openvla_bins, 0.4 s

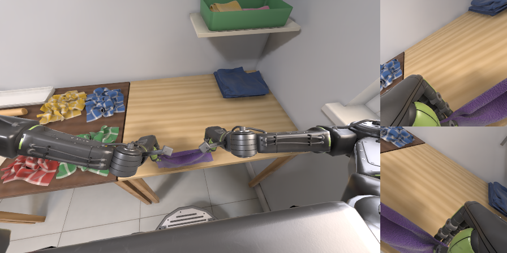R 70 81 605, -17 60 78, -24 -80 55, 2, tips 15 29 124, 21 46 124, 3 47 125, -13 47 121, -27 49 110. L -128 108 587, 17 56 81, 14 80 -58, 5, tips 20 -23 124, 21 -43 123, 3 -43 123, -12 -47 122, -27 -48 109. Base. Head -8 54. Camera 1430, 0 -59 -81

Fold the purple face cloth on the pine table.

131 155 115 124 134 134 0 128 128 128 128 128 128 128 128 128 128 128 128 128 128 128 129 149 119 125 134 135 0 128 128 128 128 128 128 128 128 128 128 128 128 128 128 128 128 128 128 128 128
